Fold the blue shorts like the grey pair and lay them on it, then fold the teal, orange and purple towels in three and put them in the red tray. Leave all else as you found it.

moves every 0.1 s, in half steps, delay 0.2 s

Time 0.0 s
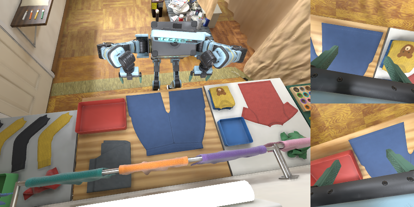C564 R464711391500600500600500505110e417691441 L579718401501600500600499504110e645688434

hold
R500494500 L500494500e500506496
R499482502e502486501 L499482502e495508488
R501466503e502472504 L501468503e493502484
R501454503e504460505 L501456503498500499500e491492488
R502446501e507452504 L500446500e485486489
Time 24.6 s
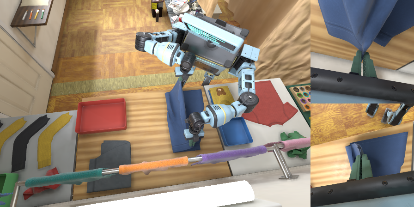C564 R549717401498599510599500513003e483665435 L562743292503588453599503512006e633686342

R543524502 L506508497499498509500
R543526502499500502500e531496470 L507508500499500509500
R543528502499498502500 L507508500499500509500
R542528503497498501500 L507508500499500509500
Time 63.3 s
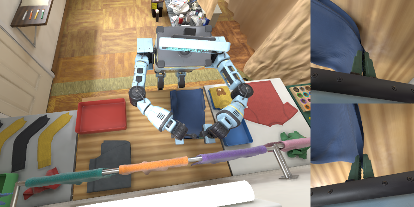C564 R542741305514599509506508400006e477688352 L577741307485599507504508400005e635693361

R494464534496498500500 L497464537496498500500
R496466535496500500500 L497466537496498500500
R499470534496500500500 L497470537496498500500
R498476531496500500500 L497474533497498498500e521480512
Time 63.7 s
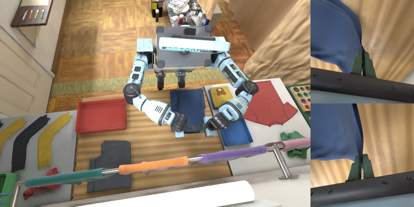C564 R541733312514599504507503400006e470683353 L577733314486599502505503400005e641690364

R498484524 L498482527498498499500
R497488517497500501500 L498488520
L498494511500500500500
R501498503
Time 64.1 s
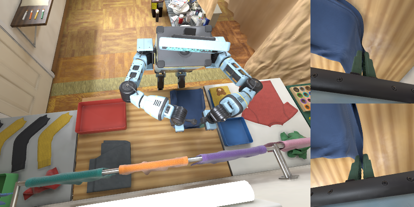C564 R541728318514599501506500400006e465680355 L576728321486599499507500400005e646686366

hold
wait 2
R499492506 L500492504498500499500
R497484512497500501500 L498484511496500500500
R498474520494500499500 L499474518496498500500
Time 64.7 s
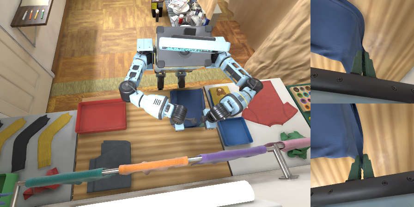C564 R541728319514599501506500400006e465680355 L576727321486599499507500400005e646686366

R499470522494500499500 L499470522494498499500
R498466524493500500500 L499466525494500499500
R498466524493502500500 L499468525494500499500
R498466524493502500500 L498466524493498500500
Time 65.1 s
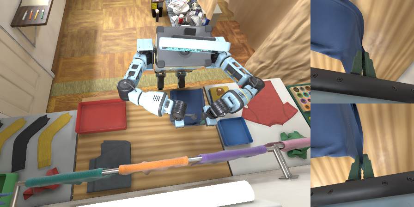C564 R540723322515599497506496400006e462677356 L576722325487599495508496400005e648683367

R498468524496500500500 L499468522493498500500
R498472520496500500500 L498474520
R498480515 L498480515498500499500
R499490509497500501500 L500490507498500499500
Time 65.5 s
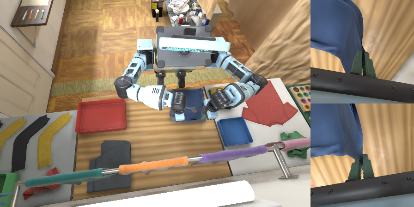C564 R540716327515599492506491401006e460673358 L575715330487599490508491401005e650680369

Re498492503
Le499492502
hold
hold
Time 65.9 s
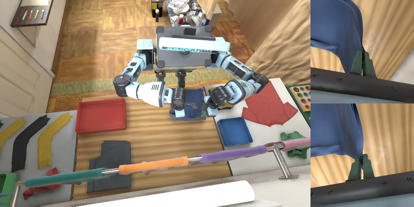C564 R540713330515598490506489401006e459671359 L575713332487598489508490401005e651679370

hold
hold
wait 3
B492500500
B479499500
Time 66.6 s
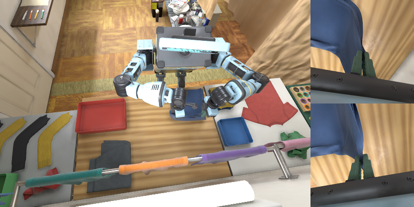C564 R540713330514598490506489401006e459671359 L575713332487599489508490401005e651678370

B465499499
B452499499
B443499499
B440499499
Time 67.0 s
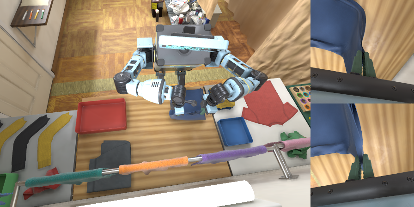C564 R539714337514599491506490401006e458671367 L575713339487599489508490401005e650678378

B440499498
L500500500 B444499498
B452499499
B464499499
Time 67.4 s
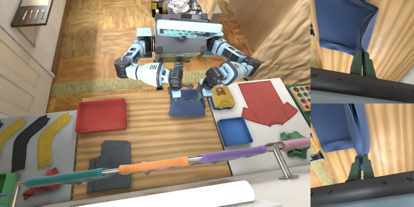C564 R537713363514598490505489401007e456671392 L572713365487599489508490401005e648678402

B478499500
B491500500
hold
hold
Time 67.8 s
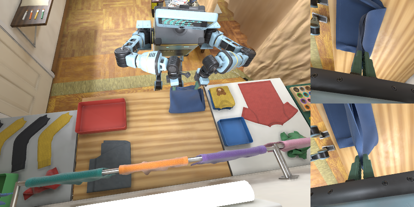C564 R535713380514598490505489401006e455671409 L571712382487598488508489401005e646678419

hold
hold
hold
hold
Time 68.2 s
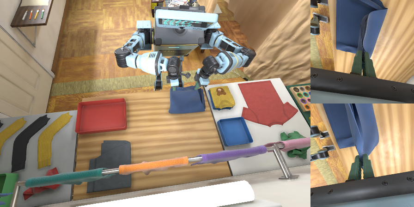C564 R536714379514598490505489401006e455671409 L571713381487599489508490401005e647678419

hold
hold
hold
R500502504 L500504504
R499508509497500501500 L500508512497498501500
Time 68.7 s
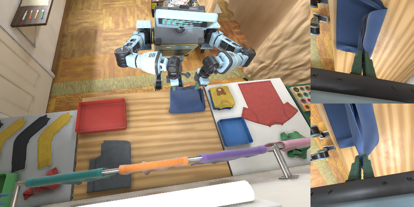C564 R535713379514598490505489401006e455671409 L571713381487599489508490401005e647678419

R500514516496500500500 L500514516496498500500
R500518521494500499500 L500518521494498499500
R498522527494500499500 L498524527492498498500
R499526530491500499500 L499528530491496499500
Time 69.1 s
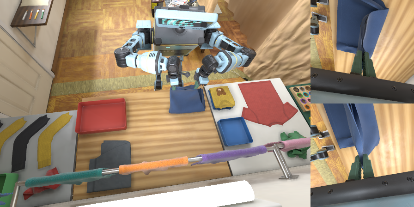C564 R536715381514598489505488401006e454671409 L571714383487598487508488401005e648678419

R501530531491500499500 L500530532491496499500
R501532531489500498500 L502532533491496499500
R499534530489500498500 L501536531489498498500
R500534528489500498500 L499536530489498498500
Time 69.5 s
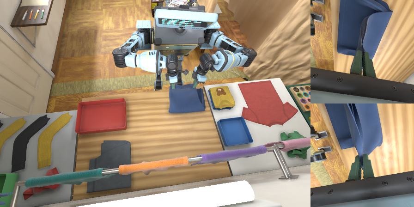C564 R536720387515597483505482402006e451673410 L571720390488597480511482402005e651680421

R499534525490500501500 L500536528489498498500
R499536525490500501500 L501538526489498498500e508508502
R499536525489500498500 L499538525489498498500
R500538523488502497500 L499538525489498498500
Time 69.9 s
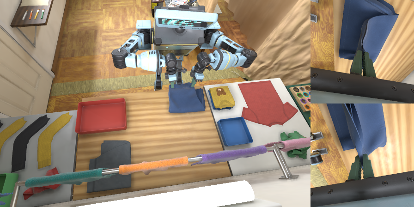C564 R535728393516595475505474404006e449675410 L571728396489595472512474404005e653683422

R500540523489502498500 L499540525489498498500
R501540522488502500500e508508493 L502542524489498498500
R501540519488502500500 L501544522488498500500
R502540517487502499500 L501544519488498500500
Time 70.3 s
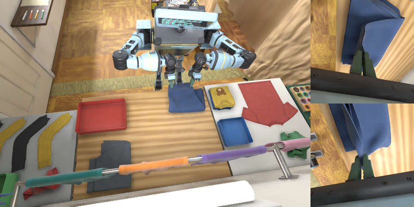C564 R535736399516593467504466406006e450678409 L571736401490593464513466407005e654686422

R500542516489502498500 L502544517489498498500
R499544513491502499500 L501544514490498497500e492522491
R500544512491502499500 L500542512490500497500e493522492
R501542510491500499500 L502540508491500499500e490526497
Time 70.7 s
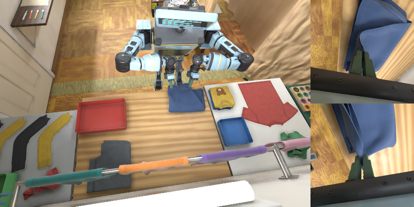C564 R536745403516590459502458409006e453681407 L571746406491590457514458410005e653693421

R501534505493500500500 L501536505493498500500
R500530504496500500500 L501532505494498499500
R499524502496502500500 L502524504
R499518502 L501518503498500499500
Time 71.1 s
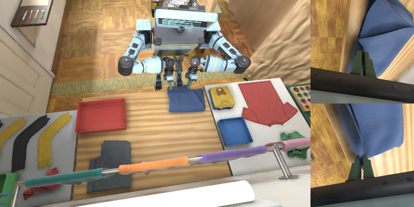C564 R536754405516587453501452412006e456687405 L571754408492587451515452413005e651698419

hold
R500504500500500500500 L501506498
hold
hold
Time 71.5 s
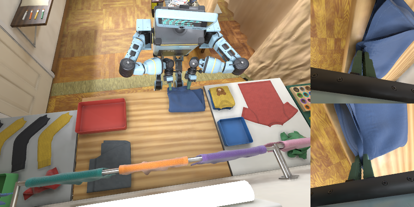C564 R536757406516586451501451413006e457690405 L571758409492586449515450414005e650701419

R500502500504500500505 L502504501504500500510
R501504503511498502515 L502504504512500500517
R500506507518498501500 L500506507518502501500
R499506513522496501514e488490505 L498506511521502503514
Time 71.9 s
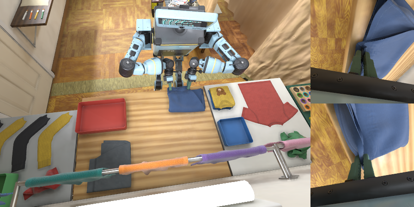C564 R536758406517587453501453412015e457690405 L571758409492587451515452413015e650701419

R497506517521496503500e489490503 L497506517522502501500
R499504518520498502500 L498504520520504502500
R500504521515498502500 L497504521515504502500
R499504522512498503504 L498504524513502501503
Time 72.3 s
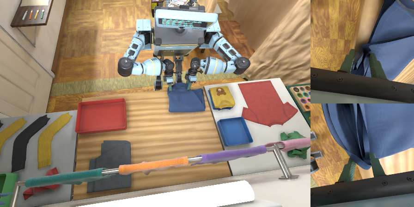C564 R536759409516593467504466406035e454689406 L570759412490593465513466407035e652700420

R497504526511498502500 L497504526512500500500
R496504528509500501500 L497504526509500501500
R496504528509500501500 L498504527509502501500e500500500
R497504526512498500500 L498504527511502502500e502498501
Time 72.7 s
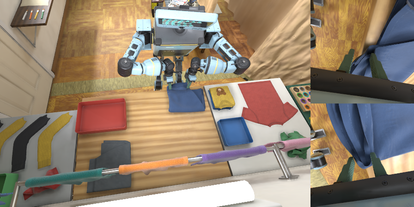C564 R535760414515596476505475403039e454690406 L570760417489596474512475404038e653701421

R497504526512498500500 L497504526512502503500
R497504526512498500500 L497504526513502501503
R499504525512498503500 L497502526513502501503
R499504522512498503500 L497502521511502502500
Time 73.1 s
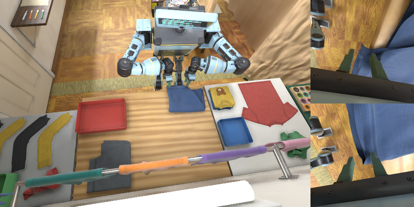C564 R534760420515597484506483402039e453691406 L569761423488598482511483402040e653701421

R497502517509498501500 L498502515509502501500
R498502511507500500500 L500502512506500501500
R499502506 L499500506
hold
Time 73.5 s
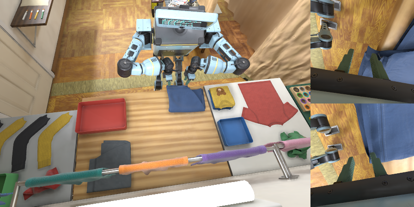C564 R534761424515599492508490401039e453692406 L569761427487599489510490401041e653702421

hold
L500500500
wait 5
R500488500 L500488500
R497476501 L500476500
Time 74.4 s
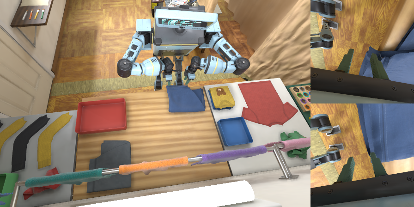C564 R534761424515599493507492401039e453693406 L569762427487599490510491401041e653702421

R496464500e491470504 L499462497
R491458499500500500503 L500454496501500498504
R490458497500502500500 L501454491501504498500
R489462496500504500503 L499458486501506498504e500464500
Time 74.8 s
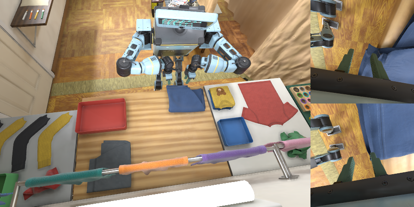C564 R533757424515599493507492401039e452689407 L569757427487599490510491401041e653699421

R486466492501510498500 L499460481501510498500
R483468490502514497500 L498460476501514498505
R482470487503518495500 L496464467502518497500
R481472485501522494504 L495468460503522495504
